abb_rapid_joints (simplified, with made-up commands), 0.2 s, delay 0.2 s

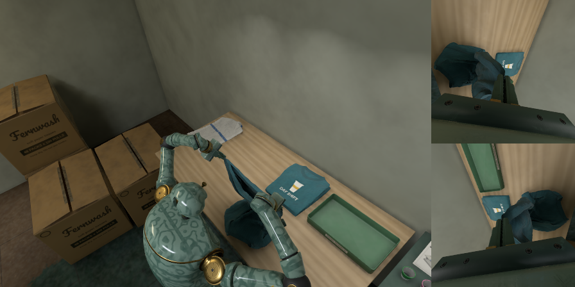R joints 129 56 -71 123 139 -119 18, 443 -213 411, 56 13 -82, -83 -1 -56, 2. L joints 131 57 -73 123 138 -117 17, 444 213 410, 56 -13 -82, 83 0 56, 3. Torso joints 266. Base. Camera -41 -675 1428, 34 66 -67, 81 -56 -14
T_ROB_R: MoveAbsJ [129.4,56.2,-71.0,123.0,139.0,-119.5,17.6], v10, fine, tool0;
T_ROB_R: g_MoveTo 1.9;
T_ROB_L: MoveAbsJ [131.2,56.6,-73.5,123.0,138.0,-117.4,16.7], v10, fine, tool0;
T_ROB_L: g_MoveTo 3.0;
Set_torso [265.7];
Set_base [0.0,0.0,0.0];

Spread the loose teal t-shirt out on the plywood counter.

T_ROB_R: MoveAbsJ [137.5,53.3,-67.9,116.3,139.7,-123.0,16.1], v300, fine, tool0;
T_ROB_R: g_MoveTo 0.0;
T_ROB_L: MoveAbsJ [139.1,53.3,-70.6,116.6,138.8,-121.0,15.7], v300, fine, tool0;
T_ROB_L: g_MoveTo 0.0;
